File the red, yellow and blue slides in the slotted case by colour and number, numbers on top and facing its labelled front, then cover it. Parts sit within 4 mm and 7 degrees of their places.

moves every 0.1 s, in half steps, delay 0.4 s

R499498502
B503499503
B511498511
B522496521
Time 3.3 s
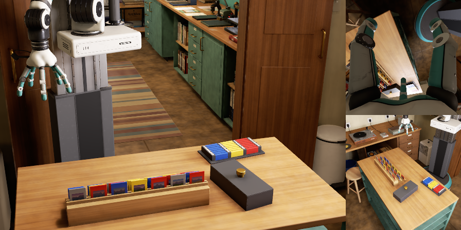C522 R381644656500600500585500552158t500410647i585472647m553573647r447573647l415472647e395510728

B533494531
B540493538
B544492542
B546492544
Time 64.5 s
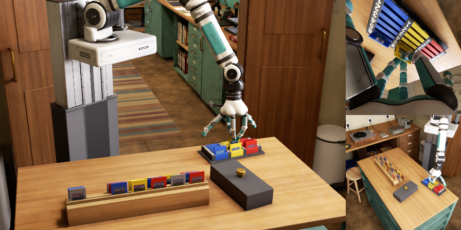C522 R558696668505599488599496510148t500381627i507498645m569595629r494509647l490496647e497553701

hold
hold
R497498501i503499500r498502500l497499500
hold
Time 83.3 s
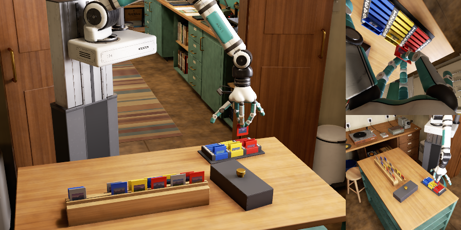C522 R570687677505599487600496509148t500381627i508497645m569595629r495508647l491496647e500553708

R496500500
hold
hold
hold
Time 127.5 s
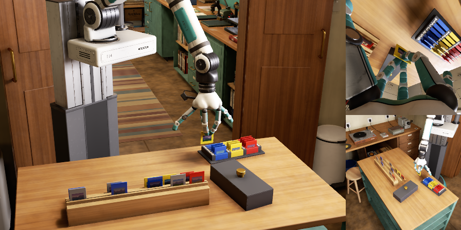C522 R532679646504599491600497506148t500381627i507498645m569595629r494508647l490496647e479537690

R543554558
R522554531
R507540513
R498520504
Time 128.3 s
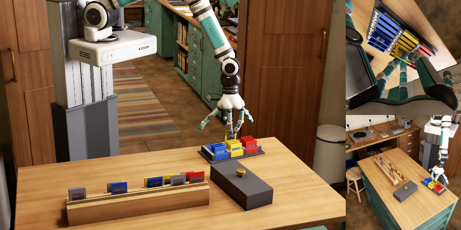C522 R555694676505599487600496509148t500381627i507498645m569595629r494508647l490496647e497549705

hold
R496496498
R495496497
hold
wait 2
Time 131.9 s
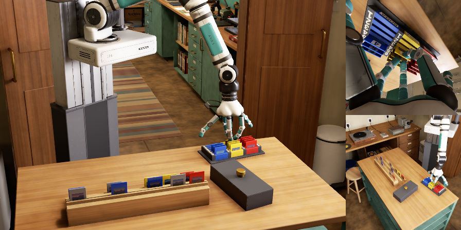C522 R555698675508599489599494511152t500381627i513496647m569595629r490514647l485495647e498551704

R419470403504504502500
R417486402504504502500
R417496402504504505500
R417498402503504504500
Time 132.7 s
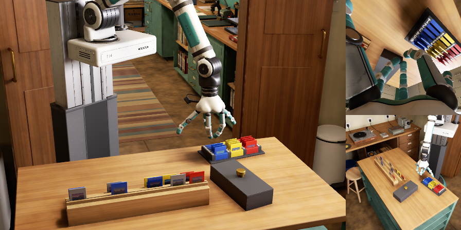C522 R532684645505600493600495506152t500381627i513496647m569595629r490514647l485495647e480540688

R417498404503504504500
R417498404503504504500
R417498402504504502500
R421502404502504501500
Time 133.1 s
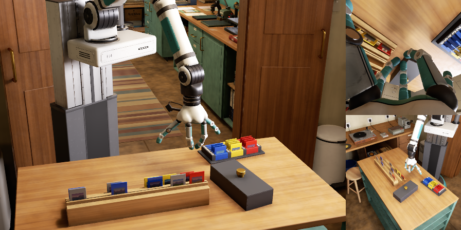C522 R512684620503600496600497502152t500381627i513496647m569595629r490514647l485495647e468544673

R432514418501504503500
R446528439501504503500
R470538467
R488542489
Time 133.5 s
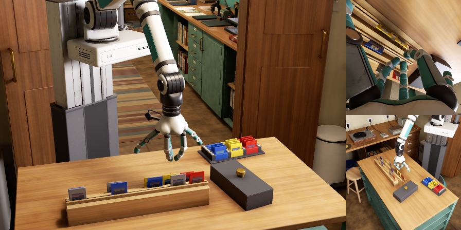C522 R496684601501600499600499500152t500381627i513496647m569595629r490514647l485495647e461549665

R498532499
R501518503
R501506503
hold
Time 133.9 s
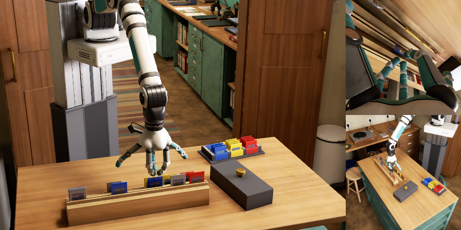C522 R484691586500600501600500497152t500381627i513496647m569595629r490514647l485495647e455561656

hold
hold
hold
R500498504
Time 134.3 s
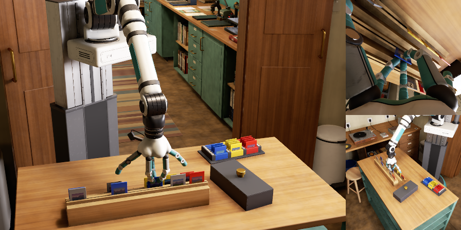C522 R484695586500600500600500497152t500381627i513496647m569595629r490514647l485495647e456563655

hold
R501498503
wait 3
Ri496501499r502497500l503501500
hold
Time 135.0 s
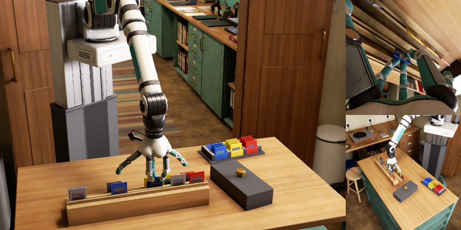C522 R485695586500600500600500497152t500381627i513496647m569595629r490514647l485495647e456563656

hold
Ri496501499r502497500l503501500
Ri496501499r502497499l503501500
Ri495501498r503496498l504501499
Ri495502498r503495498l505502498
Ri494502496l505502498
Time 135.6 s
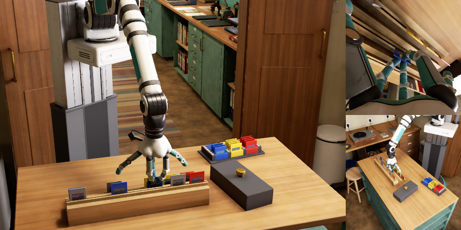C522 R485695586500600500600500497150t500381627i510497646m569595629r492511647l487496647e456563656

Rr503495497l505503497
Ri494502496r503494497l506503497
Rl506504497
Rr502494496l506504496
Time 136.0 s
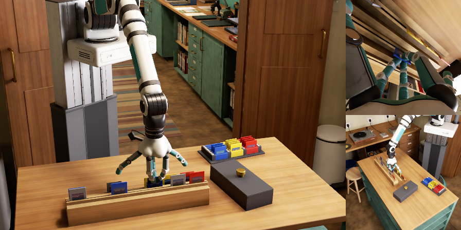C522 R485695586500600500600500497149t500381627i507498645m569595629r494509647l489496647e456563656

hold
R499492502l505505497
R500482504
R504462509
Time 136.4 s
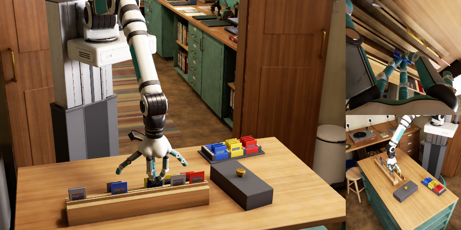C522 R485695586500600500600500497148t500381627i507498645m569595629r494509647l490496647e456563656

R511444519
R529444548498498499500
R550454577496496498500
R564472595496496498500
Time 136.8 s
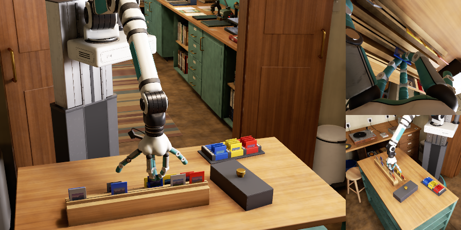C522 R485693587500600500600500497148t500381627i507498645m569595629r494509647l490497647e456561656

R569488602496496498500
R568498604496496498500
R568498604496496498500
R568498604496496498500
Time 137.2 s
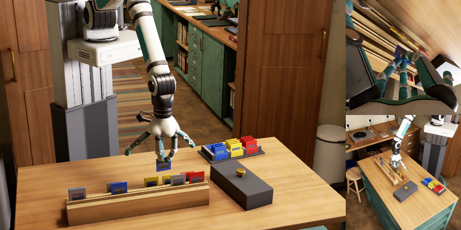C522 R493682599501600498600499499148t500381627i507498645m569595629r494509647l490497647e458549663

R568498604496494498500
R568498604496494498500
R568500604495496497500
R568500604495496497500
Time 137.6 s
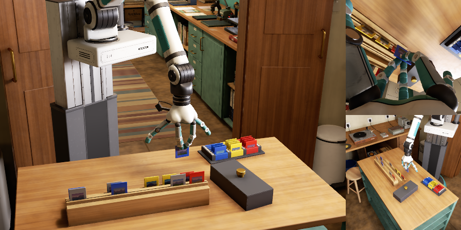C522 R509681622502600494600498502148t500381627i507498645m569595629r494509647l490497647e467540675

R566502603496496498500
R563516597496496498500
R556532589496496498500
R538546562499496497500
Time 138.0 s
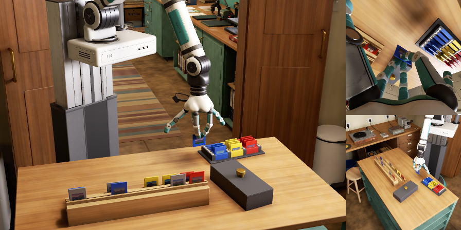C522 R524682646504599490600497506148t500381627i507498645m569595629r494509647l490497647e476536687

R519548532
R505536512
R498518504
R496506500
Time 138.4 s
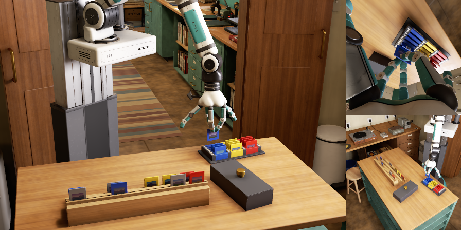C522 R538688667505599487600496509148t500381627i507498645m569595629r494509647l490497647e488539700

hold
R498498499
hold
hold
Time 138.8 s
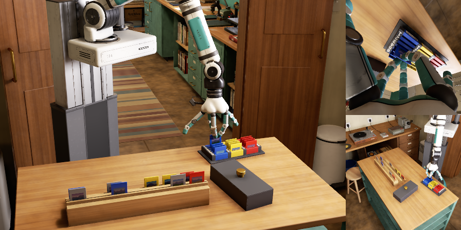C522 R539694669505599487599496509148t500381627i507498645m569595629r494509647l490497647e491543700

hold
hold
R496498498
R495498497
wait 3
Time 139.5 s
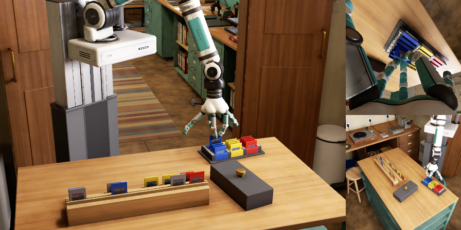C522 R539694669505599487599496509148t500381627i507498645m569595629r494509647l490497647e491543699

R500504500498502504500
R503510499496504507500
R500512500497502505500
R497512501
R498512499500500500500
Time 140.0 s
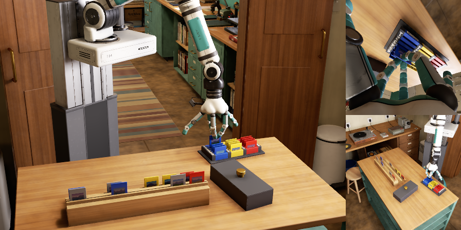C522 R539694668506599487599496509148t500381627i507498645m569595629r494509647l490497647e491543699

R498512499
hold
hold
hold
